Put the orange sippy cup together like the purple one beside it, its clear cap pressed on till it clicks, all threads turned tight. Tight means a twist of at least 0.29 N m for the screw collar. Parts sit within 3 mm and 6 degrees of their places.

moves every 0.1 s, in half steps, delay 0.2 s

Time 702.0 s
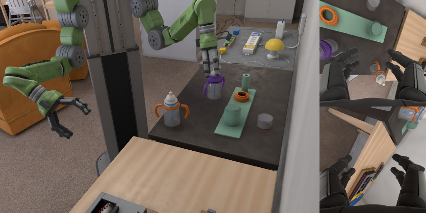C532 R421641455575563480566433535095t518444647i518555647m482555647r482445647e397611539 L549623505510595471489472405068t518542647i518458647m482458646r482542647e496607569

R586516555426444497500e510514555 L585534562514410522500e541476483
R591516557431450496500e503504531 L586540561514414520500e548490482
R590518560439458497500 L581552557515420514500
R592520561448468497500 L574564553515428511500
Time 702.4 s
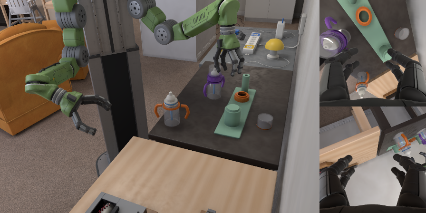C532 R439645464584552484537467587096t518444647i518556646m482556646r482444646e399615549 L568629517505599485556485418068t518542647i518458647m482458646r482542647e504599565

R590520562465482496500 L562578545512438508500
R589518564483492496500 L548586538511446504500
R589520564 L529582525510458502500
R589520564 L513568512506470500500
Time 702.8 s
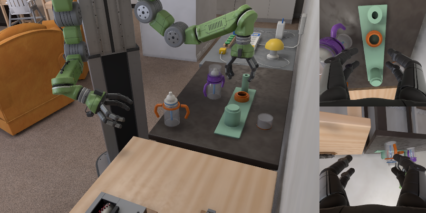C532 R460649477588546486517497598096t518444647i518556646m482556646r482444646e397615561 L583644528500600495590498456068t518542647i518458647m482458646r482542647e515602563

R587524562500502500500 L504542505504484499500
R586524555497502500500 L498516501
R576522543 L497502500500498497500
R560520530
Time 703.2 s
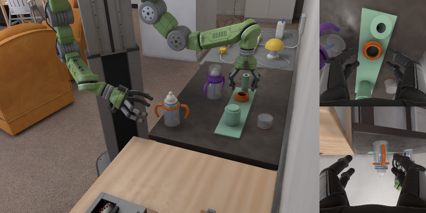C532 R480654490588546485517499599096t518444647i518556646m482556646r482444646e386614565 L586656531499600500596501473068t518542647i518458647m482458646r482542647e517607562

R537512516 L497500500500500500500
R515504505
R503500500
hold
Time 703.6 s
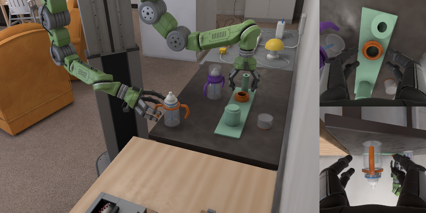C532 R491658495588545485517500598096t518444647i518556646m482556646r482444646e382615559 L586657530500600500597500474068t518542647i518458647m482458646r482542647e517607562

hold
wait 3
R497498503 L497498503
hold
hold
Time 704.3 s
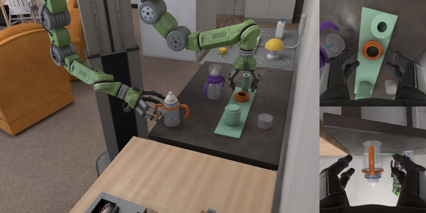C532 R491658495588545485517500598096t518444647i518556646m482556646r482444646e382615558 L586657530500600500597500474068t518542647i518458647m482458646r482542647e517607562

hold
R512506498 L497512500
R526512496 L498526501
R533516495 L498534501
R535518494 L498534501
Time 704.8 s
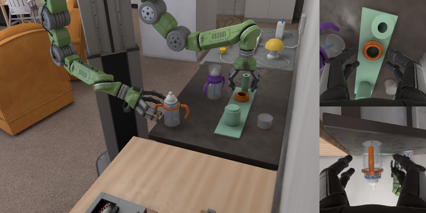C532 R492658495588545485517500598096t518444647i518556646m482556646r482444646e383615558 L586658531500600500597500474068t518542647i518458647m482458646r482542647e517607562

R530516495 L497532500
R521512497 L497526500
R514508498 L497518503
R510504499 L497510503
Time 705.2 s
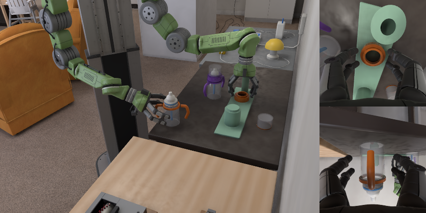C532 R500662494588545485517500598096t518444647i518556646m482556646r482444646e387617552 L586666530500600500597500474068t518542647i518458647m482458646r482542647e516609563

R503502500 L497504503
hold
hold
hold
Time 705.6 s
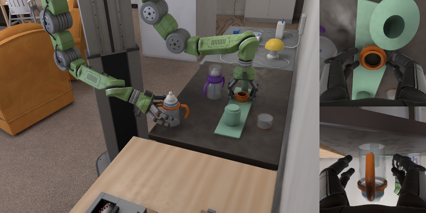C532 R502663494588545485517500598096t518444647i518556646m482556646r482444646e389617550 L586669531500600500597500474068t518542647i518458647m482458646r482542647e516610563

Lt500494500i500506500m500506500r500494500
Lt500489500i500511500m500511500r500489500
R498498501 Lt500497500i500504500m500504500r500496500
Lt500493498i500511498m500511498r500489498
Lt500497499i500504499m500504499r500496499
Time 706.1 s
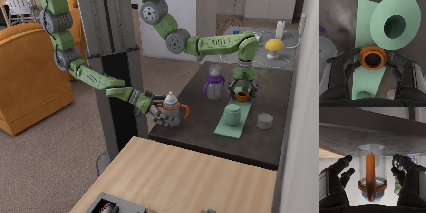C532 R502664493588545485517500598096t518444647i518556646m482556646r482444646e389617550 L586669531500600500597500474054t518535647i518465647m482464647r482536647e516610563

Lt500491499i500512498m500512498r500488498
Lt500486497i500519495m500519496r500481496
Lt500485497i500521495m500521495r500479495
Li500521495
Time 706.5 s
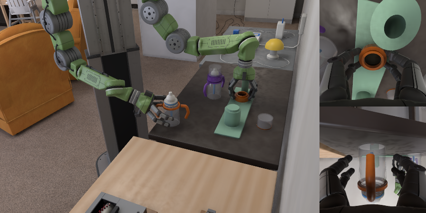C532 R502663493588545485517500598096t518444647i518556646m482556646r482444646e389617550 L586669531500600500597500474051t518533646i518466646m482466646r482534646e516610563

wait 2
Rt500506500i500494500m500494500r500506500 L508486488500492500500
Ri500489500m500489500r500511500 L521472472500482500500
Ri500495500m500495500r500505500 L534464447500462500500
Ri500495500m500495500r500505500 L534460426500444500500
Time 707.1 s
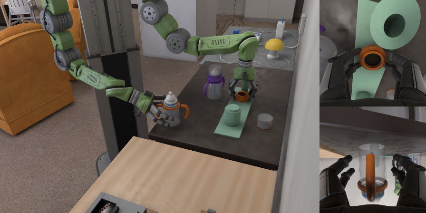C532 R502663493588545485517500598094t518446647i518555646m482555646r482445646e389617550 L587668530500600500597500476050t519533646i518467646m482467646r482533646e517609562

Ri500496500m500496500r500504500 L518450413499428498500
Rt500501500 L493444414499418498500
Rt500503500i500498500m500498500r500502500 L466442429500410500500
Rt500501500i500499500m500499500r500501500 L446446446500406500500
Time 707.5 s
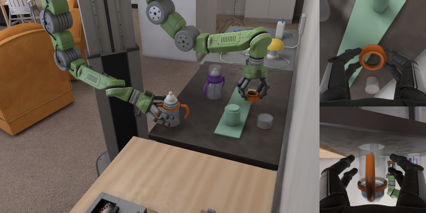C532 R503664493588545485517500598081t518450647i518547646m482547646r482453646e389617550 L593659515500600500599500515050t519533646i518467646m482467646r482533646e527604553

Rt500506500i500491500m500491500r500509500 L435454458500404500500
Rt500502500i500499500m500499500r500501500 L432458466500404500500
Rt500504500i500496500m500496500r500504500 L427464476498404501500
Rt500499500i500504500m500504500r500496500 L424466478498404501500
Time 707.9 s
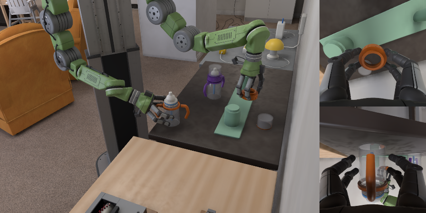C532 R502663493588545485517500598075t518453647i518544646m482544646r482456646e389617550 L583648501500600500566499575050t519533646i518467646m482467646r482533646e524603548

Rt500499500e502502499 L415466481500406500500e458490507
Rt500499500e500504500 L406464483500408500500e452476515
Re500504500 L397464488498414501500e450476519
Re500504500 L394466490498424501500e453478522
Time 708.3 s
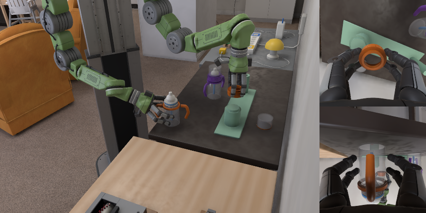C532 R502664493588545485517500598073t518455647i518543647m482543647r482457647e389617550 L567641496501600500501500600050t519533646i518467646m482467646r482533646e516604549

Re500504500 L393470492500438503500e454476523
Re500504500 L393474494500452503500e457474526
Re498502501 L392476497501472502500e459476529
Re498500501 L391480499e464478528
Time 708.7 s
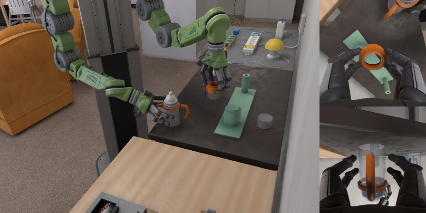C532 R502663493588545485517500598074t518455647i518545646m482545646r482456646e389618550 L544633493501600500446501584050t519533646i518467646m482467646r482533646e505599554

L389484500e468482530
Re502496499 L391492501e474488528
L398510503e478502527
L412532504e484514524
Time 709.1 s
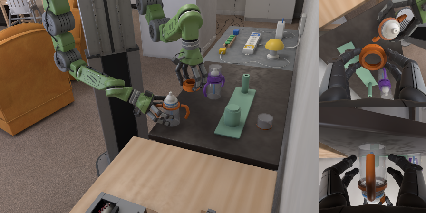C532 R502663493588545485517500598074t518455647i518545646m482545646r482455646e389618550 L521629492501600500436501577050t519533646i518467646m482467646r482533646e497594560

Re500504500 L446552504e490528519
L481558503
L498540501
L501516502
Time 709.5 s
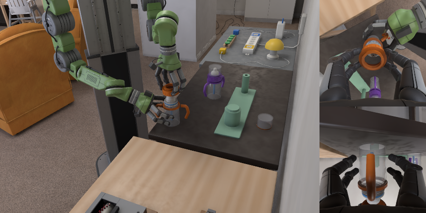C532 R502663493588545485517500598074t518455647i518545646m482545646r482455646e389619550 L503635493501600500436500577050t519533646i518467646m482467646r482533646e493597565

hold
L500500503
hold
hold
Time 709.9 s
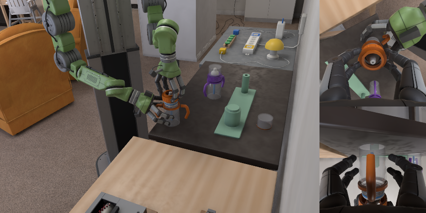C532 R502664493588545485517500598074t518455647i518545646m482545646r482455646e389619550 L503640493500600500436500577050t519533646i518467646m482467646r482533646e493600565

hold
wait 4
L498500501
L501502502
L501504502
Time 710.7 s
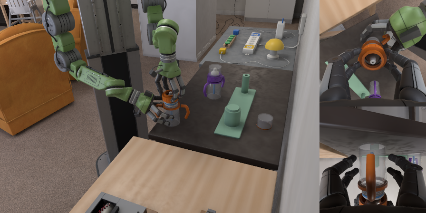C532 R502663493588545485517500598074t518455647i518545646m482545646r482455646e389619550 L503640493500600500437500577050t519533646i518467646m482467646r482533646e493600566

L498504501
L498504501
L498504501
L498504501
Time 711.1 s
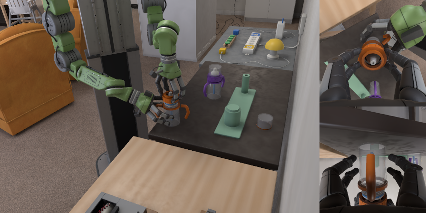C532 R502663493588545485517500598074t518455647i518545646m482545646r482455646e389619550 L503641493500600500437500577050t519533646i518467646m482467646r482533646e493601566

L498506501
L501508502
L501510502
L498510501
